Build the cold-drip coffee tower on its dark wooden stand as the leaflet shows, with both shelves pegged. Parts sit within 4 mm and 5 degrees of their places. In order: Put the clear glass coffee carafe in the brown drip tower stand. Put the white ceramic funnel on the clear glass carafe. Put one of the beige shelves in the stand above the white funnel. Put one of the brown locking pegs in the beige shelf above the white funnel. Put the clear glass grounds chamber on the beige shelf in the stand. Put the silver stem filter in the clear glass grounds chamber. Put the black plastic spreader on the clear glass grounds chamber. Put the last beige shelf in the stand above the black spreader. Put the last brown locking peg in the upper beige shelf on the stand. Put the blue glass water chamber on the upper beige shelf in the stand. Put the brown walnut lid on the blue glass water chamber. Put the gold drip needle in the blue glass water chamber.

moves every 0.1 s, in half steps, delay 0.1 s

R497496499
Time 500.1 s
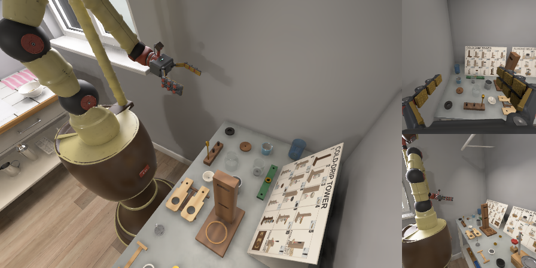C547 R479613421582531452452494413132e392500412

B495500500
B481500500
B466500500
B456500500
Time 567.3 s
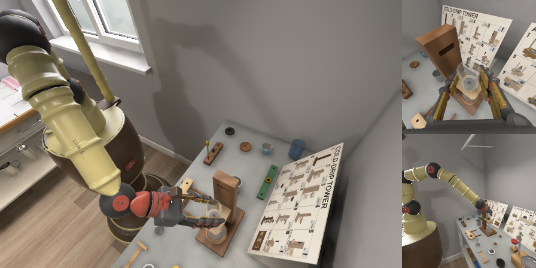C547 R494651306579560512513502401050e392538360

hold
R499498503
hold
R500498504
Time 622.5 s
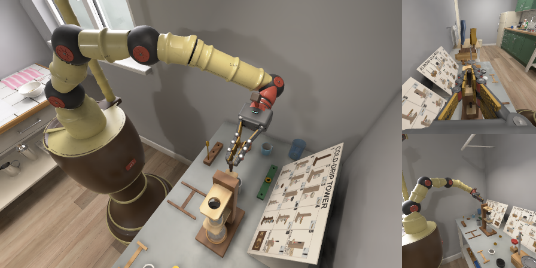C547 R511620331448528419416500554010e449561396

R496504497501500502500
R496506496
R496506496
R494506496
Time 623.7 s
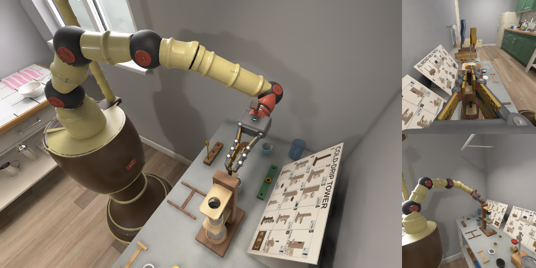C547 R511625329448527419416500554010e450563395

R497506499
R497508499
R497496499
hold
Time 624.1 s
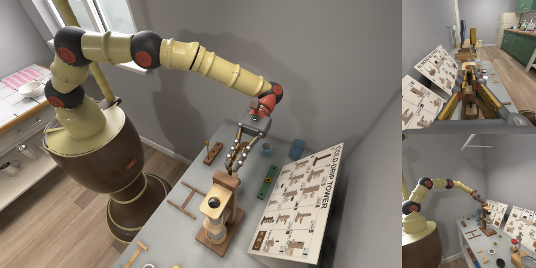C547 R511625329448527419416500554010e451564395

hold
hold
hold
hold
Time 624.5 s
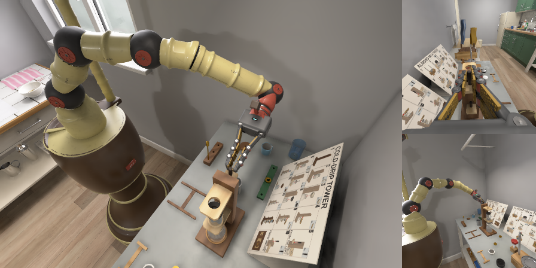C547 R511625329448527419416499554010e450563395

R496492500
R496484504
R496480506
R497480504
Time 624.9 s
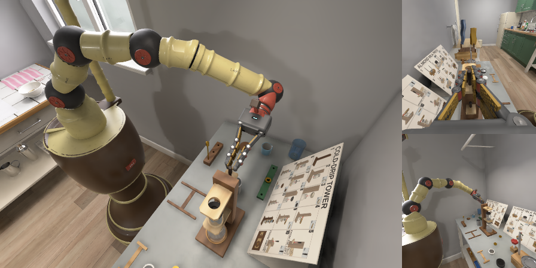C547 R511623330448527419416499554010e450563395

R498486501
hold
hold
hold
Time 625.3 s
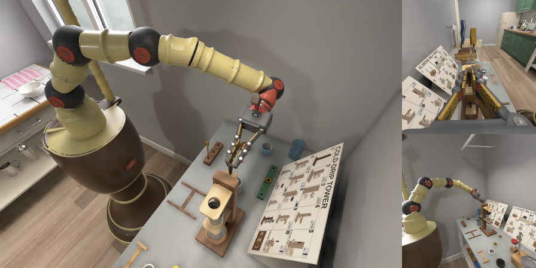C547 R511622330448528419416499554010e450561396

hold
hold
R495496498
R493498499
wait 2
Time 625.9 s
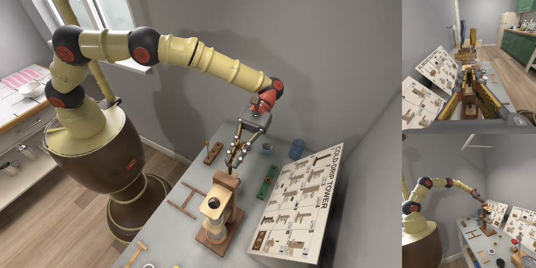C547 R511622330448527419416499554010e450561396

hold
R496498497
R496500496
R496502496
R494504496
R494504496
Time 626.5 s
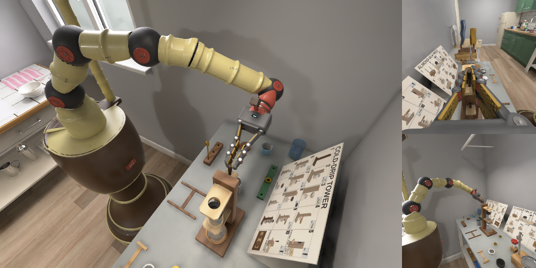C547 R511623330448528419416499554010e450562395

R494504496
R496504496
R495504494
R494502496
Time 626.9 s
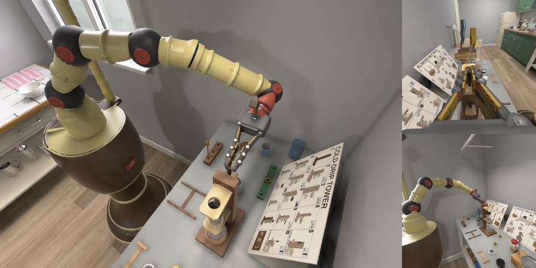C547 R510624329448527419416499554010e450562395

R495502498
R496502500
R496502500
R497502499
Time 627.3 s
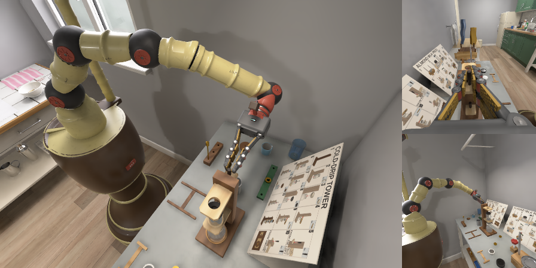C547 R510626329448528419416499554010e450563395

R497502499
R497502499
R496504500500500500500
R496508500
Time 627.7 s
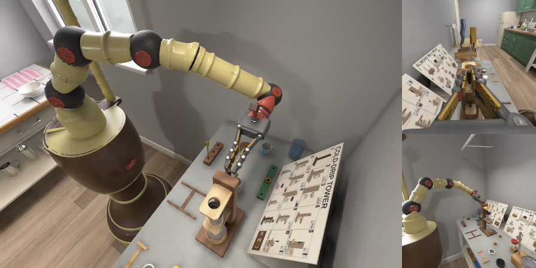C547 R510627329448527419416499554010e450563395

R496508500
R497508499
R497508499
R496506500
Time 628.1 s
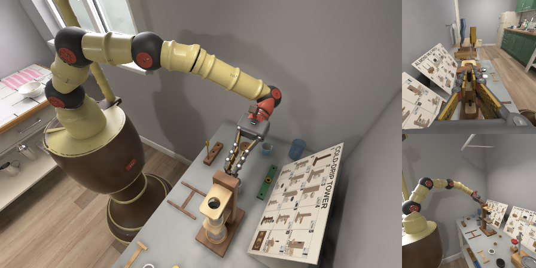C547 R510629329448527419416499554010e451565395

hold
hold
hold
R496496497500500500515
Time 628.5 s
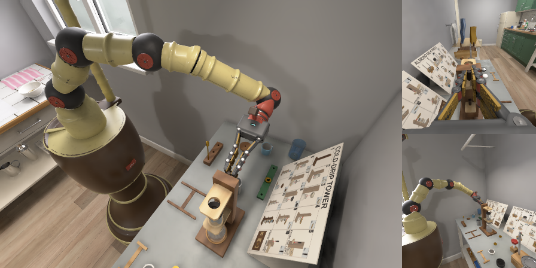C547 R510630329448527419416499554010e451565395

R496496497500500500509
hold
hold
hold
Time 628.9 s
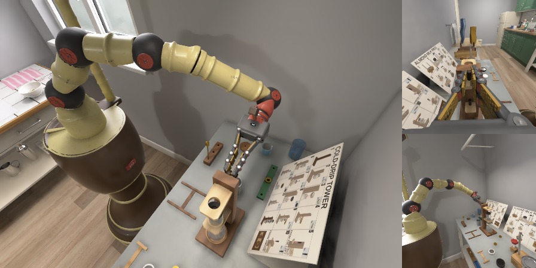C547 R510630329448527419416499554014e451565395

hold
R504494512
R519490533502498499500
R532494546502490499540
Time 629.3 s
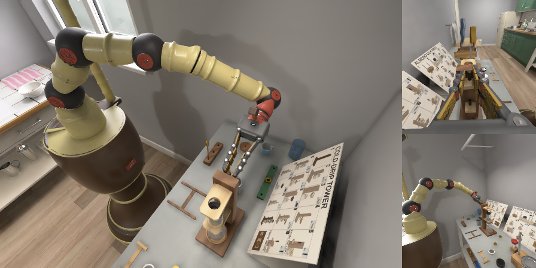C547 R510630329448527419416499554019e451566395

R540506549504480500540
R543518545504472500540
R546524542506466499540
R546528542508464498540
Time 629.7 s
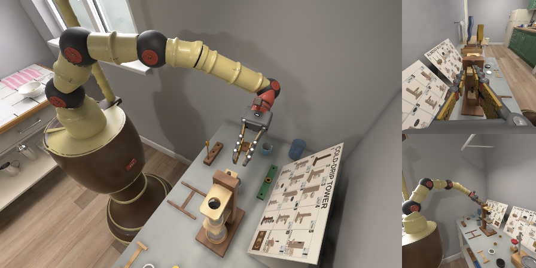C547 R519632340458529414410498543019e452566402

R546528542508462498540
R548528541507462496540
R547528544508464498540
R547528544508464498533
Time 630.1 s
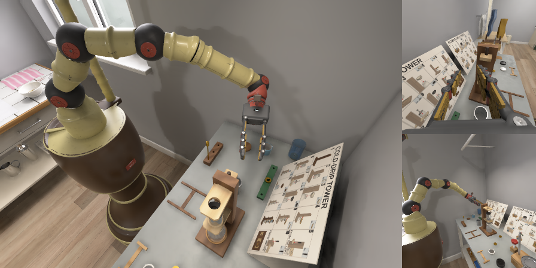C547 R530639349482534408402497518048e449563409

R548528543508462498500
R548528541508462498500
R546526542507462501500
R547528544507464501500
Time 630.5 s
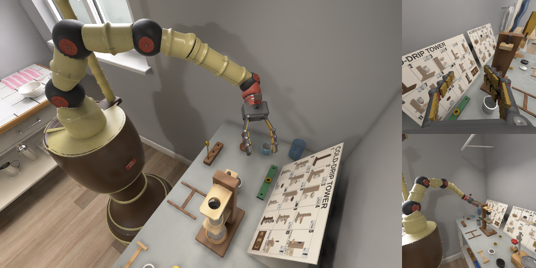C547 R541646358507539408400497491081e447561413

R548528545507464501500
R548528543507462501500
R548528541508462503500
R546528542508462503500
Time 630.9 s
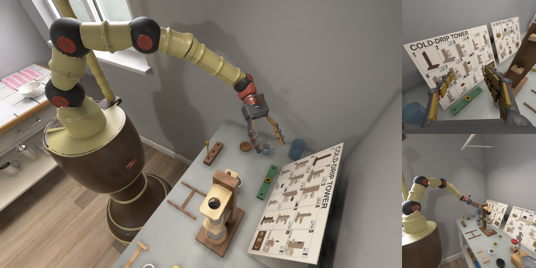C547 R552652368530543415406497465080e445561416

R547526544508462503500
R547526544508462503500
R548526545506462504500
R547528544506462504500
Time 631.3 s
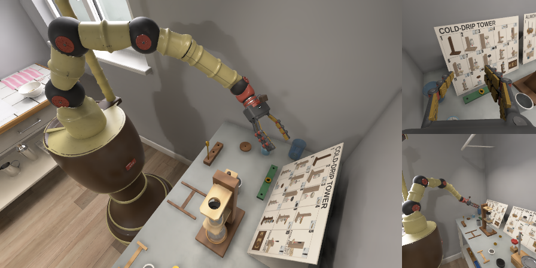C547 R562659377550549428419497442080e444561416

R547528544506462504500
R547526544506462504500
R547526544506462504500
R547530539506464504500
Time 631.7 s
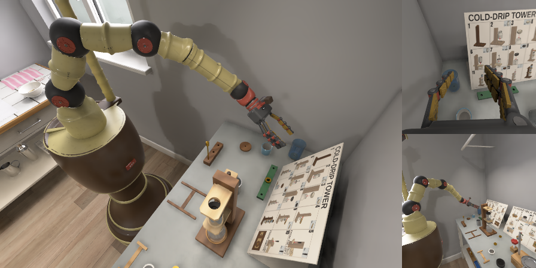C547 R573666387565553446438497422080e445564415

R544532534506468504500
R540536522505476502500
R534538505503486501500
R521532494
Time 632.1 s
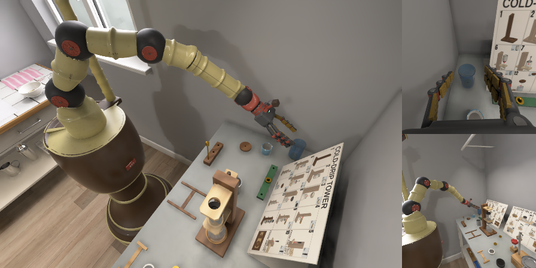C547 R583674395574557463456499410080e448570413

hold
hold
hold
hold
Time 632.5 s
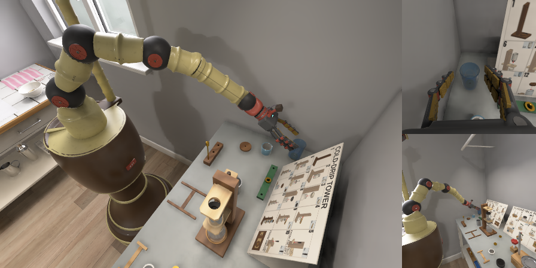C547 R586679394574557465458499409081e450574412

hold
R499498498
R499498498
R499496498
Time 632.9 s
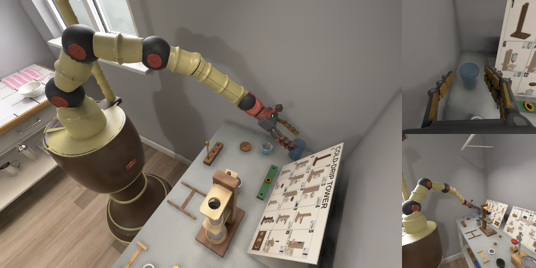C547 R586679394574557465458499409080e451574412

Re496524497
hold
hold
R504514494500498500491
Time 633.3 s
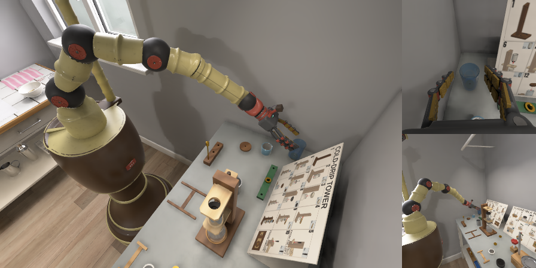C547 R586679394574557465458499409080e450576412

R511534490
R518546487501500502500
R521542489
R515530490
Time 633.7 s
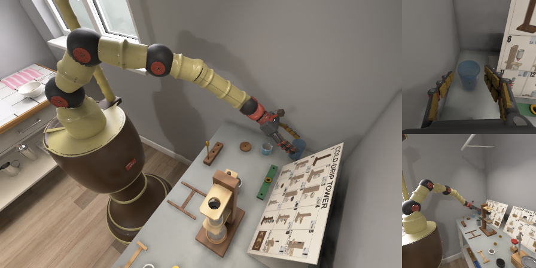C547 R589685393574558466459499409080e453582411

R507518492501500497490
R502502495
R496498497500500500500
hold
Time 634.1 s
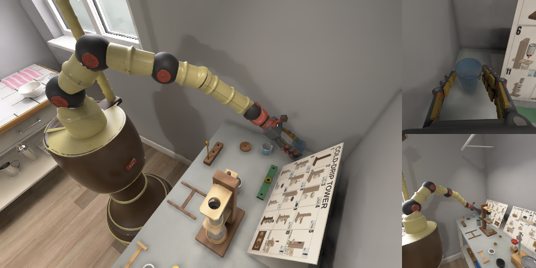C547 R592691391574558466458500409069e455588410

R497496499500500500481
hold
hold
hold
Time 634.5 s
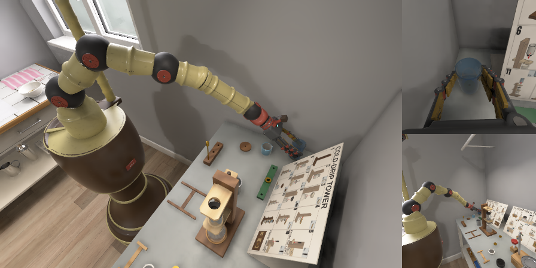C547 R592691391574558466458499409059e456588410

hold
hold
R495494498500500500492
hold
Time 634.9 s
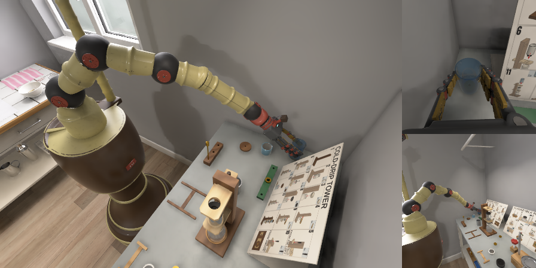C547 R592691391574558466458500409057e456588410

hold
R497494499
hold
hold
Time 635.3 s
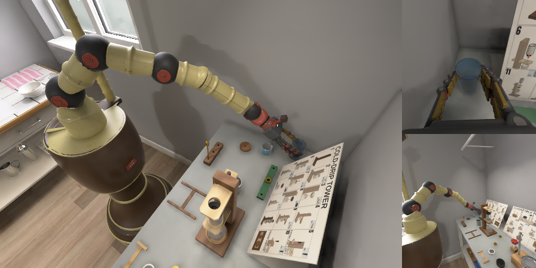C547 R592691391574558466458499409056e456588410

hold
hold
R496494500
R494492501
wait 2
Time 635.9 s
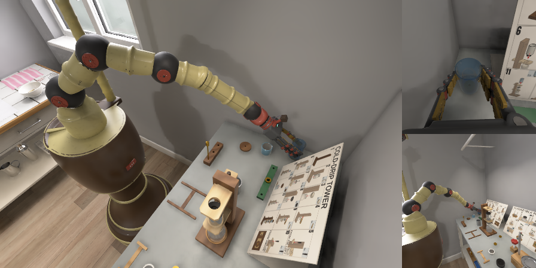C547 R592691391574558466458499409056e456587410

hold
R495472498e500498500
R487450497
R466436495500502500500
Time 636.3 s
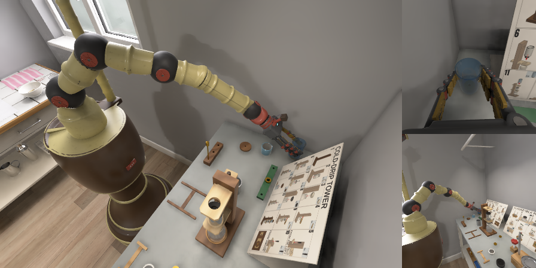C547 R592688391574558466459499409056e455586410

R439438490500504500500
R422436488500506500500
R415434487500506500500
R413434488501506502500
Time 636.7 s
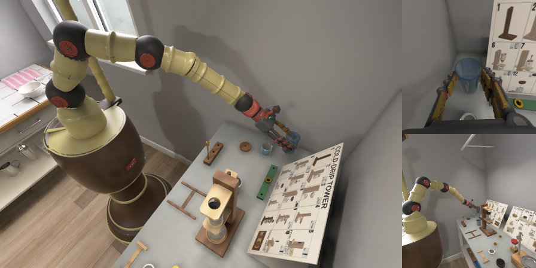C547 R579675389574557464456500410056e446573410

R412436486501508502500
R413436483498508501500
R415438482498508501500
R416438480501506502500
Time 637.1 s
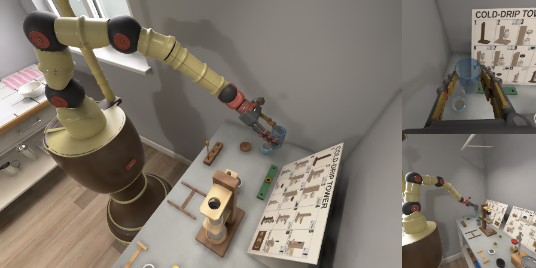C547 R561662387572557461452500412056e432556409

R416438475501506502500
R417438468500508500500
R418440465500508500500
R420442462501508502500
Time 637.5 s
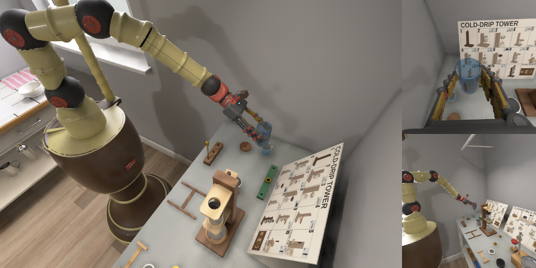C547 R544649381570557458449500414056e416543407

R420444457499506503500
R421444450498506501500
R424446447500508500500
R424446442500508500500
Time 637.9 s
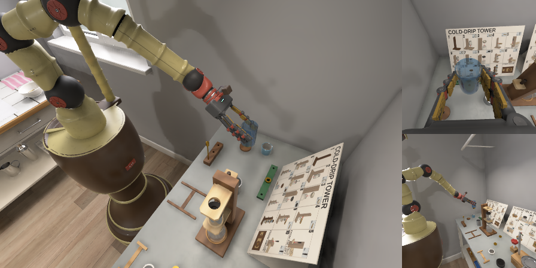C547 R528638372569558455446500416056e401532404

R425448439499508503500
R426448437499508503500
R426448437500508500500
R426448437500506500500
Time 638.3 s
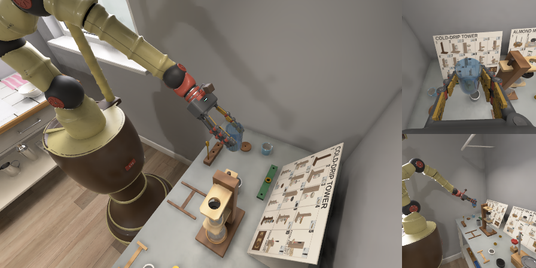C547 R512627360566558452442500419056e386523402

R424448438500506500500
R426448437498508501500
R426450437498508501500
R426448437501508502500
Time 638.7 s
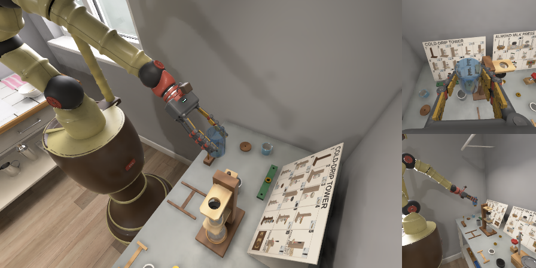C547 R497617347564558449438500421056e371517402

R426448437501508502500
R424446433500508500500
R424448429498508501500
R434452430498508501500
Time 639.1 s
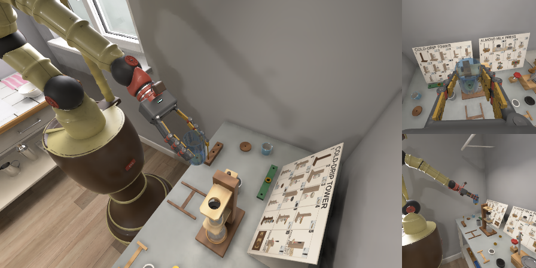C547 R482607333562558447435500424056e359511404

R447462435500508500500
R468474442500508500500
R486484446500508500500
R506496454
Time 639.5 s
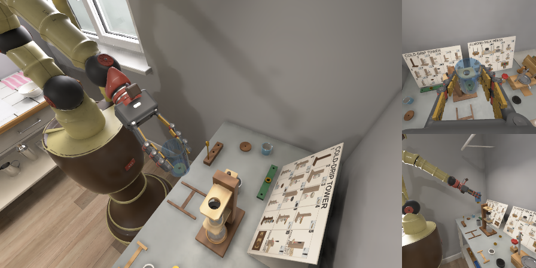C547 R473600320559558444431500427056e355506407

R523506461500506500500
R545518466499506498500
R563530470499506498500
R572538470499506498500
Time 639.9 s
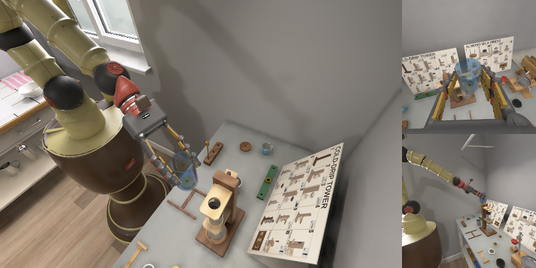C547 R480603312557558442428500430056e363507401

R571538473499504498500
R550540479499502498500
R526536485
R505520493
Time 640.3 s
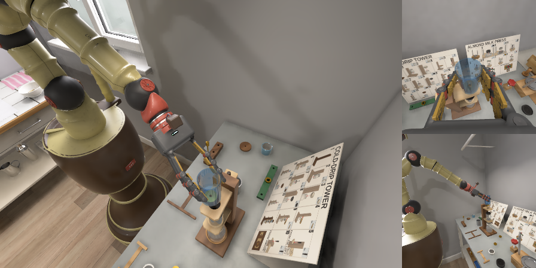C547 R493613306555559440426500433056e378514393

hold
R496494502
hold
hold
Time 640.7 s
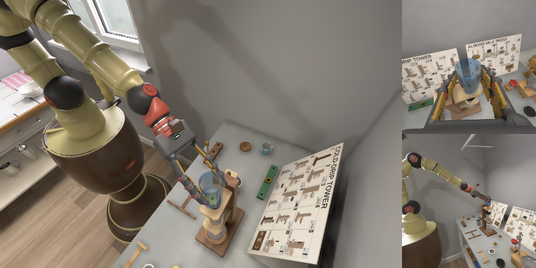C547 R494615306555558440426500432056e379517392

hold
R497498499
R497498499
hold
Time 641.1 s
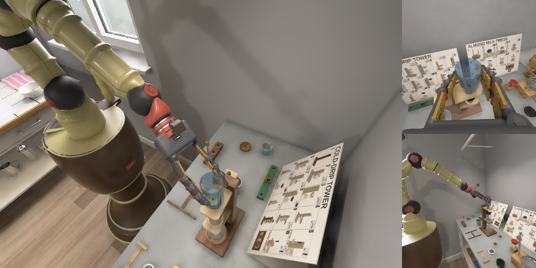C547 R494615306555558440426500432056e380517392

hold
hold
R498500501
R498504501
R496506502502500499500
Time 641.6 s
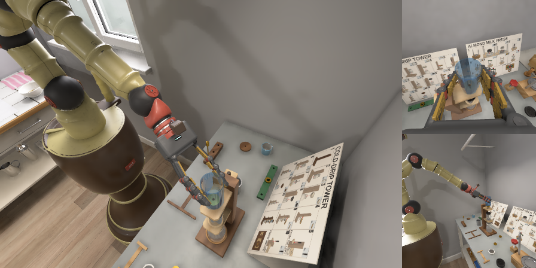C547 R494616306555558440426500432056e380518392

R497504504
R497504504
R498504501
R498506501
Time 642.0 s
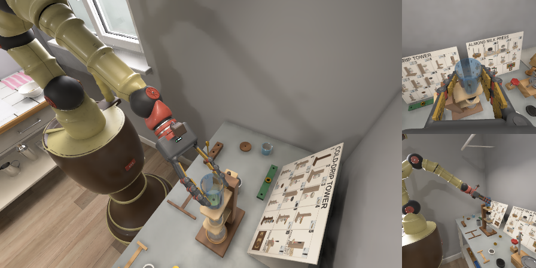C547 R494618306555558441426501432056e380519392

R498506501
R496508502
R496506500
R496506500
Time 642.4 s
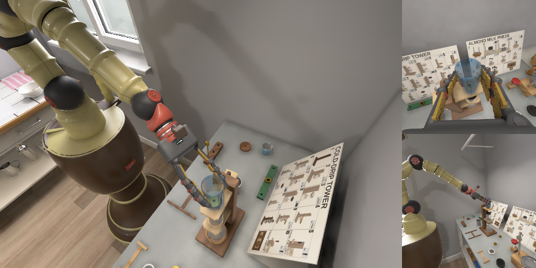C547 R495620307555558441426501432056e381520391

R498506501
R498506501
R496506502
R496504502
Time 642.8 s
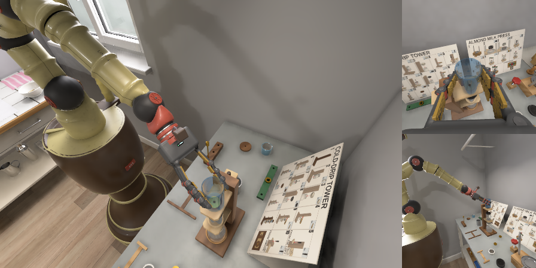C547 R495622307555558441426501432056e381522391

hold
R497496499
hold
hold
hold
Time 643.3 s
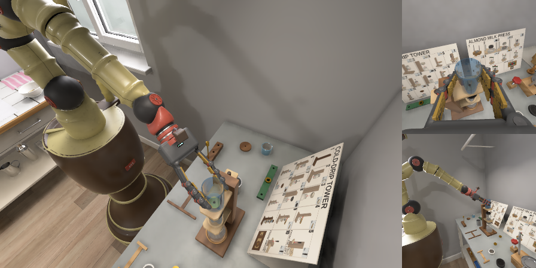C547 R495623307555558441426501432056e381523391

hold
R496494500
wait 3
R497498499500500500515
R497496499500500500514
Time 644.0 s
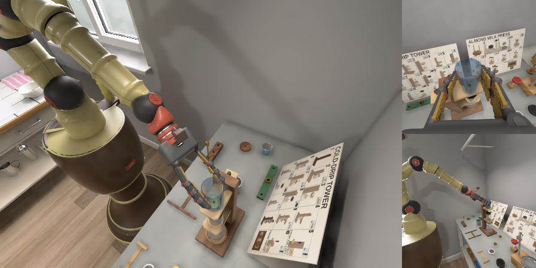C547 R494623307555558441426501432056e381523391

R496496500
hold
hold
hold
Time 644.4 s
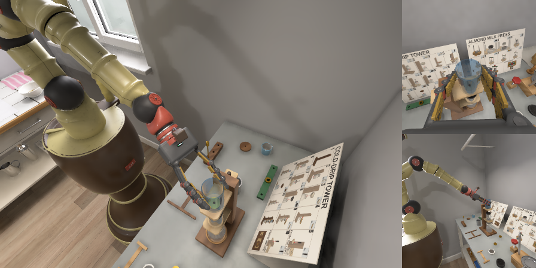C547 R494622307555558441426501432066e381522391

R496496502
R485480514
R471464531500500500512
R464460545
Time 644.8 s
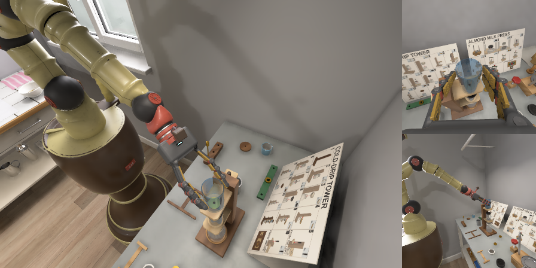C547 R493621308555558441426501432071e380521392

R470472556
R489498571501496502500
R507524586504494503500
R519540596504494503500
